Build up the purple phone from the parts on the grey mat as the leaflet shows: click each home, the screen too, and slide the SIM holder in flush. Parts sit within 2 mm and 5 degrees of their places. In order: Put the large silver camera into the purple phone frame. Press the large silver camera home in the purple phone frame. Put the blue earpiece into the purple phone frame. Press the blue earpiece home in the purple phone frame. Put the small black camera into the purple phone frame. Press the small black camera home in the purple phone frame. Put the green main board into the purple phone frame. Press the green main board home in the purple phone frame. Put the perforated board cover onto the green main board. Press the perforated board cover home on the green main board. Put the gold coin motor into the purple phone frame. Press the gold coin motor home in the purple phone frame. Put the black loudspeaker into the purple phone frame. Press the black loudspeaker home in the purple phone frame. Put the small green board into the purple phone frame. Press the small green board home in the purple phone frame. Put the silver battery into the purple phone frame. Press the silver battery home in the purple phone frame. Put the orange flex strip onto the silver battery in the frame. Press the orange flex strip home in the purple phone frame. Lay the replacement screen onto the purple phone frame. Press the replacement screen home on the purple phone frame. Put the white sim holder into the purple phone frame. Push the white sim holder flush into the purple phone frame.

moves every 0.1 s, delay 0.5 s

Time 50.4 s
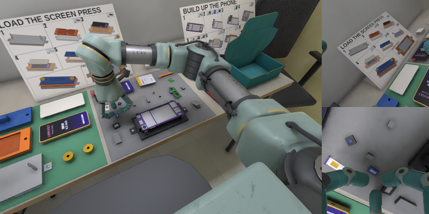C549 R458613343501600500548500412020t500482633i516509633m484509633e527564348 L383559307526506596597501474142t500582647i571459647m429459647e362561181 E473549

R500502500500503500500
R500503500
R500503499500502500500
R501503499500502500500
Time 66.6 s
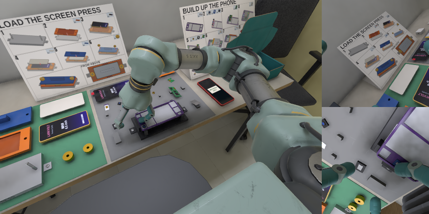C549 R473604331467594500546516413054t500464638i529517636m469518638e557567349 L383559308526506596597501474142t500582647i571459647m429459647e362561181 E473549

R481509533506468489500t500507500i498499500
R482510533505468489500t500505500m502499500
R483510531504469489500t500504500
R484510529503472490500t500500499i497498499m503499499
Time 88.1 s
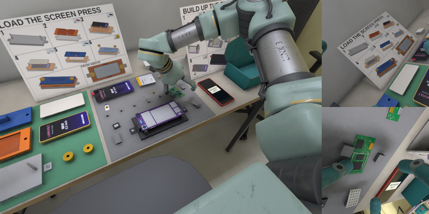C549 R523610376551582526574443537074t500455647i539523646m461523646e556532348 L383559308526506596597501474142t500582647i571459647m429459647e362561181 E473549

R500496500497498504500t500506494i493496492m507496492
R500494501493496508500t500511490i490494488m510494488
R499494502489493514500t500512488i490494488m510494488
R499496502486492518500t500513495i491495498m509495498
R498499503485490521500t500498501i499499497m502499497
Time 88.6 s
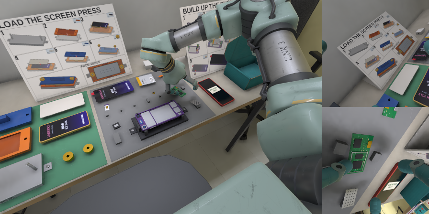C549 R524610376551582526573443537075t500455647i539523646m461523646e557532348 L383559308526506596597501474142t500582647i571459647m429459647e362561181 E473549

R498502504484489523500t500497500i500500498
R498503504485489523500t500497497
R499503503487489521500t500505496i496498497m504498497
R499503502490491518500t500503497i500500499m500500499
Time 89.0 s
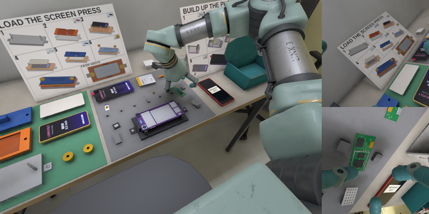C549 R523609376539590520577456546047t500469635i527516635m472516635e564533347 L383559308526506596597501474142t500582647i571459647m429459647e362561181 E473549

R499502502492493515500m499500500
R500502501495496510500t500499499i502501501
R500500501
hold
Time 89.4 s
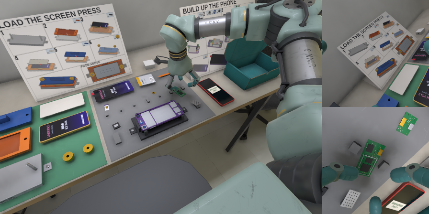C549 R522611377514599507578485561046t500468634i526515633m474515632e576538344 L383559308526506596597501474142t500582647i571459647m429459647e362561181 E473549

hold
hold
R500505499
R500512499
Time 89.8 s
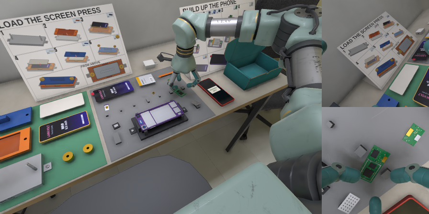C549 R521612378501600500575499566046t500469632i527515633m473515632e581541343 L383559308526506596597501474142t500582647i571459647m429459647e362561181 E473549

R500518498
R500520499
R501518499
R501514499
R501508499
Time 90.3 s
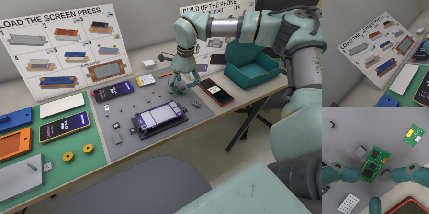C549 R521612378500600500575500566046t500469632i527515633m473515632e581542343 L383559308526506596597501474142t500582647i571459647m429459647e362561181 E473549

hold
hold
hold
Rt500504500i496497500m504498500
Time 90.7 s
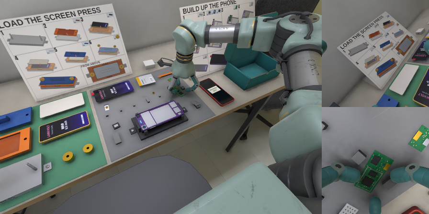C549 R521619378500600500575500566046t500469632i527515633m473515632e580545343 L383559308526506596597501474142t500582647i571459647m429459647e362561181 E473549

hold
Ri496498500m504498500
Rt500501500i496498500m504498500
Rt500502499i498499499m502499499
Rt500504499i496497498m504498498
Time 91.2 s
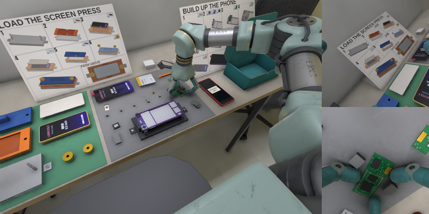C549 R521620378500600500575500566045t500470632i526515632m473515632e580546344 L383559308526506596597501474142t500582647i571459647m429459647e362561181 E473549

hold
Ri496497498m504497498
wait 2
R500492498
R498484495
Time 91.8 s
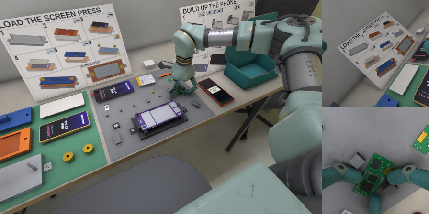C549 R521620378500600500575500566038t500472632i522514632m477514632e580546344 L383559308526506596597501474142t500582647i571459647m429459647e362561181 E473549

R492475486
R485471476500501501500
R476471463500503500500
R469473454500507500500
R464478446500509500500
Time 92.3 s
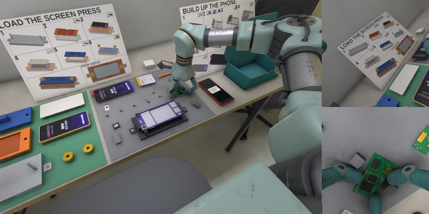C549 R521620378500600500575500566037t500472633i522513632m478513632e580545343 L383559308526506596597501474142t500582647i571459647m429459647e362561181 E473549

R462483442500512500500
R461489439500513500500
R462493440499513500500
R465497444499512501500
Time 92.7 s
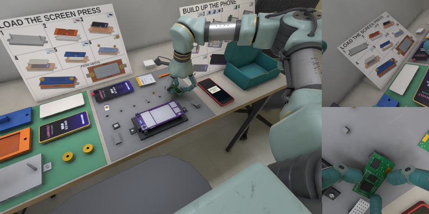C549 R515611370500600500576500565037t500472633i522513632m478513632e579541343 L383559308526506596597501474142t500582647i571459647m429459647e362561181 E473549

R469501451499510501500
R476505462
R482507472
R490506483
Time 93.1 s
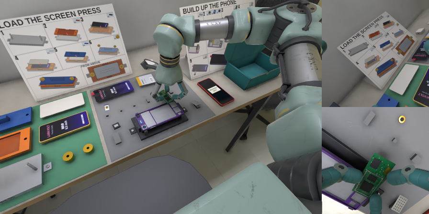C549 R502606352500600501584499554037t500472633i522513632m478513632e571539346 L383559308526506596597501474142t500582647i571459647m429459647e362561181 E473549

hold
hold
hold
R501499500500501500500
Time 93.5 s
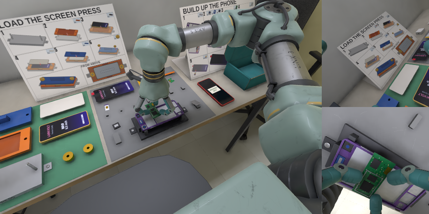C549 R492607337500600501589500546037t500472633i522513632m478513632e560541349 L383559308526506596597501474142t500582647i571459647m429459647e362561181 E473549

hold
hold
hold
R501502500
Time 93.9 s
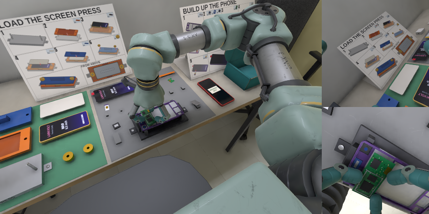C549 R490608333500600500589500545037t500472633i522513632m478513632e558542349 L383559308526506596597501474142t500582647i571459647m429459647e362561181 E473549

R502504500
R502507500
R502507500
hold
hold
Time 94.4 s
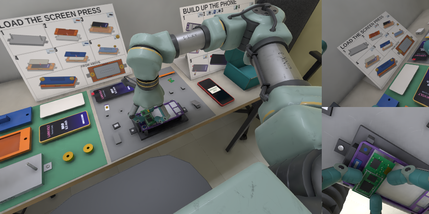C549 R490608334500600500590500545037t500472633i522513632m478513632e558542349 L383559308526506596597501474142t500582647i571459647m429459647e362561181 E473549

R501500499
hold
hold
Ri497498498m502498498
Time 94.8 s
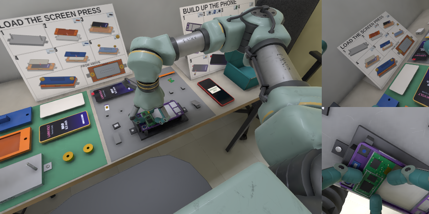C549 R490611334500600500590500545037t500472633i522513632m478513632e558543350 L383559308526506596597501474142t500582647i571459647m429459647e362561181 E473549

Rt500501499i501500500m499500500
Rt500498499i504502500m496502500
Rt500496500i506502501m495502501
Rt500496500i506502501m494502501
Rt500498500i503501500m497501500
R501496500m499501500
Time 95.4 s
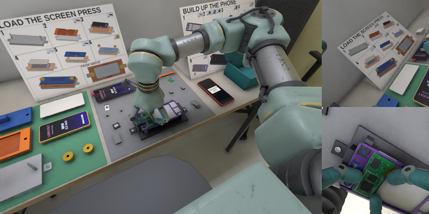C549 R490611334500600500590500545037t500472633i522513632m478513632e558543350 L383559308526506596597501474142t500582647i571459647m429459647e362561181 E473549

R500491501
R496484502501499501500
R491478504503499504500
R488476506505500508500
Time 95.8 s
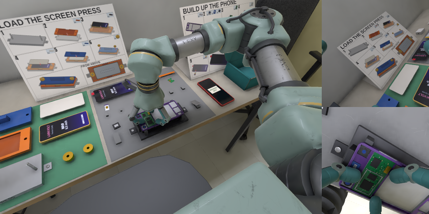C549 R490611334500600500590500545046t500468633i527515633m473515632e558543350 L383559308526506596597501474142t500582647i571459647m429459647e362561181 E473549

R486479507507500512500
R487484507509500515500
R488489507510500516500
R490493506510500516500
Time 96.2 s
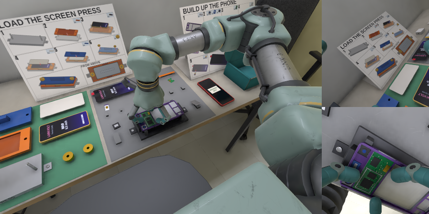C549 R490608334500600500589500545047t500468633i527516632m473516632e558541349 L383559308526506596597501474142t500582647i571459647m429459647e362561181 E473549

R491496505509500514500
R493498503507500511500
hold
hold
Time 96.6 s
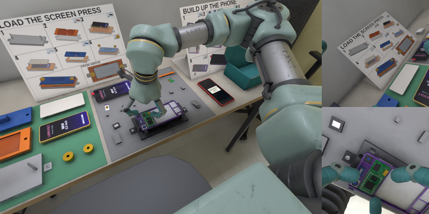C549 R485602337487599509589508546047t500468633i527516632m473516632e561540349 L383559308526506596597501474142t500582647i571459647m429459647e362561181 E473549

hold
hold
Rt500498502i504503505m496502505
R502501500t500494510i508505513m491505513
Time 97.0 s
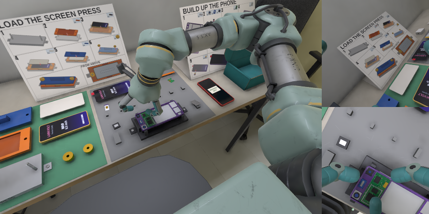C549 R481601339473595518587516546047t500468633i527516632m473516632e564543348 L383559308526506596597501474142t500582647i571459647m429459647e362561181 E473549

R502502500t500488513i509505512m491505512
Ri507504508m492504508
R501501499i504502503m496502503
hold
hold
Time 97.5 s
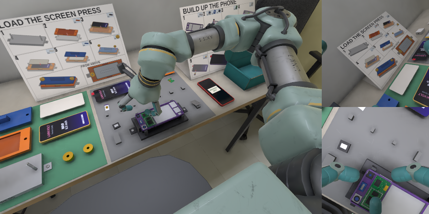C549 R481601339471594519587517547055t500466636i532518638m469518638e565543348 L383559308526506596597501474142t500582647i571459647m429459647e362561181 E473549

Rt500499500
hold
hold
R501500500
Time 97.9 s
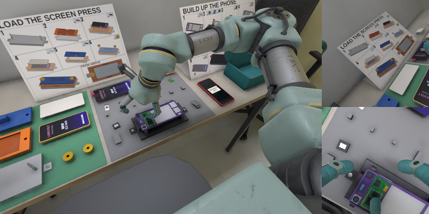C549 R481602339471594519587517547073t500456646i539522646m461523646e565543348 L383559308526506596597501474142t500582647i571459647m429459647e362561181 E473549

R500501501
R500503501
R500504500
R501505500
R501505500
R502506500
R502506499
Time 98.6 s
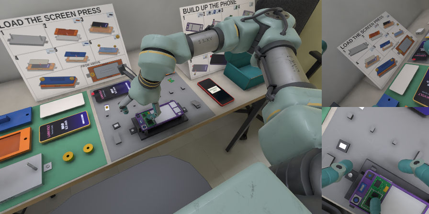C549 R480602339471594519587517547074t500455646i539522646m461523646e564544349 L383559308526506596597501474142t500582647i571459647m429459647e362561181 E473549

R501508500m500500501
R501509500
R500509501m498501502
Rm497502503
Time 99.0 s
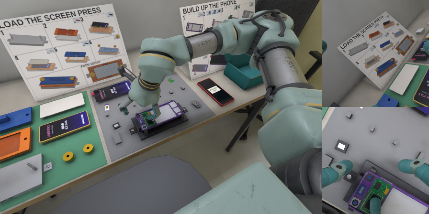C549 R480604339471594519587517547074t500455646i539522646m461522646e564545349 L383559308526506596597501474142t500582647i571459647m429459647e362561181 E473549

Rm495503503
Rm494503504
Rm493504504
Rm492504504
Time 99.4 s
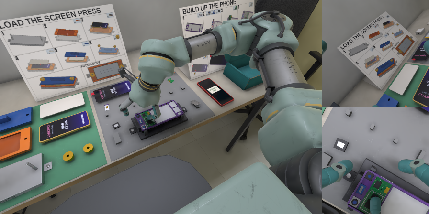C549 R481605339472594518587517547071t500455646i539522646m465520644e564545349 L383559308526506596597501474142t500582647i571459647m429459647e362562181 E473549

R500505501t500505495i495497495m500500497
R502496502t500510491i488493486m509495488
R507486503499502501500t500512487i489494487
R522481508494505497500t500512491i491495492m510494492
R540484514488509493500i497498498m502498497
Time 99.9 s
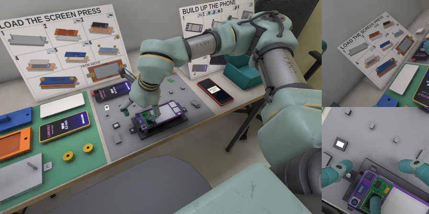C549 R481605339473595518587516546072t500455646i539522646m464521645e564545349 L382559308526506596597501474142t500582647i571459647m429459647e362562182 E473549

R554494520483512489500i497498500m502499499
R561501524481514487500t500500503i495497498m505497498
R563506525481515485500t500503501i485492492m515491492
R564508525481515484500t500498500i499500500m501500500
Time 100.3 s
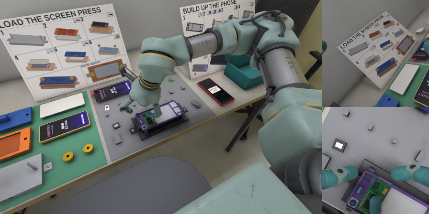C549 R483602340473595517588517545046t500469634i527515633m474515634e566544348 L383559308526506596597501474142t500582647i571459647m429459647e362561181 E473549

R563510524482515483500t500500498i504502502
R563511523483515483500
R559512522485514483500
R554512520486513484500
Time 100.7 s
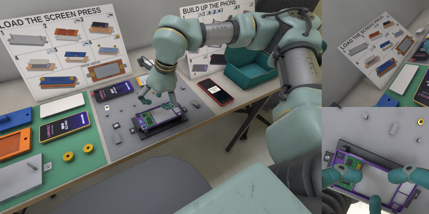C549 R501602347488599501595512529033t500472635i520511631m480511631e578542344 L383559308526506596597501474142t500582647i571459647m429459647e362561181 E473549

R544512517489510486500m499500500
R535511513492508489500
R522508508
R511504504498502496500
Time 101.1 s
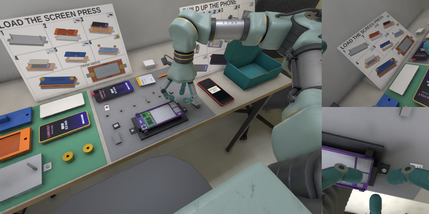C549 R521606354504598481599498511038t500472633i523513632m477514632e585542341 L383559308526506596597501474142t500582647i571459647m429459647e362561181 E473549

hold
hold
hold
hold
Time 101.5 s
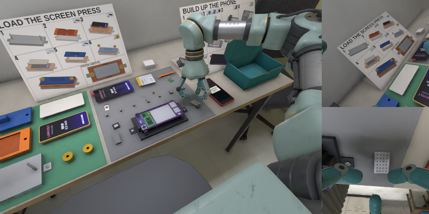C549 R534610358514594470599486502039t500472633i524513633m476514633e586542341 L383559308526506596597501474142t500582647i571459647m429459647e362561181 E473549

R501499499
R501502499
R501508498501500500500
R500515498
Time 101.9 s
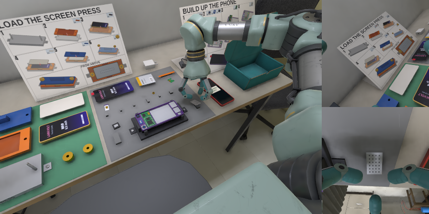C549 R535610359516594469599484502039t500472633i524513633m476514633e585542341 L383559308526506596597501474142t500582647i571459647m429459647e362561181 E473549

R500519498
R500519499501501501500
R500515499
R501510499
R501505499
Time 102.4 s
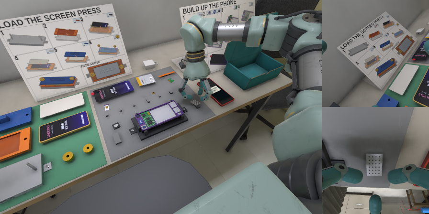C549 R535612359516594469599484502039t500472633i524513633m476514633e585544341 L383559308526506596597501474142t500582647i571459647m429459647e362561181 E473549

hold
hold
hold
Rt500505499i496498500m504498500
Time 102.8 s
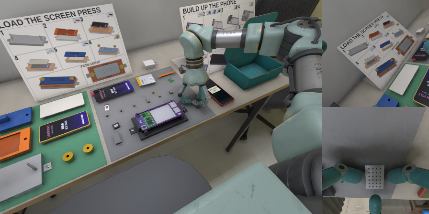C549 R535618358515594470599484501039t500472633i524513633m476514633e585547341 L383559308526506596597501474142t500582647i571459647m429459647e362561181 E473549

Rt500506499
Ri496498500m504498500
Rt500503500i496498500m504497500
Rt500502500i496498500m504498500
Rt500502500m503498500
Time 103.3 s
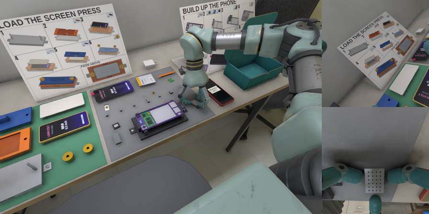C549 R535619358515594470599485501037t500473633i523513633m477513633e586547341 L383559308526506596597501474142t500582647i571459647m429459647e362561181 E473549

Rt500500499i498498498m502499498
Rt500501498i496497497m504498497
hold
Rt500503499i496497499m504498499
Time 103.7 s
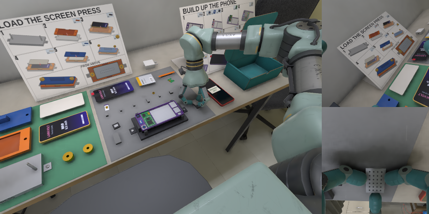C549 R535619358515594470599485501027t500478633i519511633m481511633e586547341 L383559308526506596597501474142t500582647i571459647m429459647e362561181 E473549

Rt500502500i498499500m502499500
hold
Ri497498499m503498499
Rt500502499i496497498m504498498
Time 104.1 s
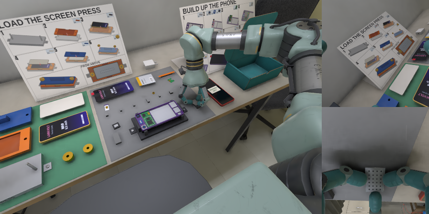C549 R535619358515594470599485501024t500479631i517510631m483510631e586547341 L383559308526506596597501474142t500582647i571459647m429459647e362561181 E473549

Rt500503499m505497498
R500499499
R500497499
R500495499i495497498
R501493499i496498498m504498498
R501493499m503498498
R501494499i496498498
